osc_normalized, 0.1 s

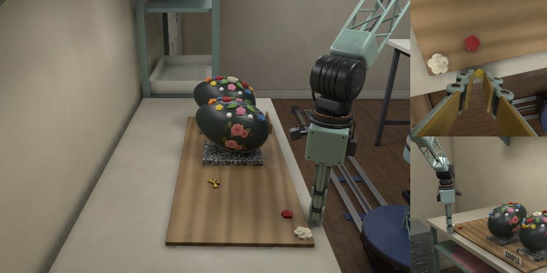R 718 666 893, 0 0 -100, -35 -94 0, 20. Base. Camera 966 1412 1446, 3 -90 -43, -100 -3 -1

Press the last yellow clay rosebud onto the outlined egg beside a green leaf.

[0.002, -0.013, 0.115, 0.000, 0.000, 0.000, 0.84, 0.000, 0.000, 0.000]
